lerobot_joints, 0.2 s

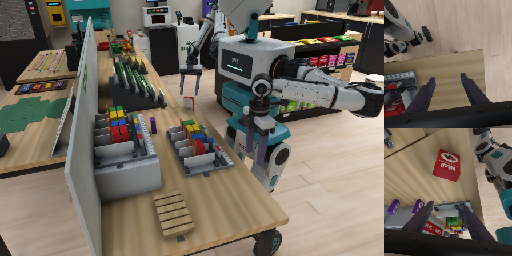R joints 36 147 -93 141 -7 35 -123, 183 -352 140, 44 49 -75, -73 68 1, 77. L joints 94 82 -86 129 95 -96 -147, 330 340 162, 0 0 -100, 24 97 0, 67. Torso joints 397. Base. Camera 912 887 706, -45 -75 -49, -85 53 -3
{"right_j1.pos": 35.5, "right_j2.pos": 146.6, "right_j3.pos": -93.2, "right_j4.pos": 140.8, "right_j5.pos": -7.0, "right_j6.pos": 35.1, "right_j7.pos": -123.5, "right_grip.pos": 60, "left_j1.pos": 93.9, "left_j2.pos": 82.0, "left_j3.pos": -85.5, "left_j4.pos": 129.0, "left_j5.pos": 95.4, "left_j6.pos": -96.1, "left_j7.pos": -146.6, "left_grip.pos": 52, "t1.pos": 396.7, "forward.pos": 0.0, "left.pos": 0.0, "turn_left.pos": 0.0}

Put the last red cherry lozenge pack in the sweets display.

{"right_j1.pos": 22.7, "right_j2.pos": 146.7, "right_j3.pos": -92.9, "right_j4.pos": 139.9, "right_j5.pos": 14.5, "right_j6.pos": 36.1, "right_j7.pos": -145.3, "right_grip.pos": 60, "left_j1.pos": 93.9, "left_j2.pos": 82.0, "left_j3.pos": -85.5, "left_j4.pos": 129.0, "left_j5.pos": 95.5, "left_j6.pos": -96.1, "left_j7.pos": -146.7, "left_grip.pos": 52, "t1.pos": 396.9, "forward.pos": -0.2, "left.pos": 0.0, "turn_left.pos": 0.0}
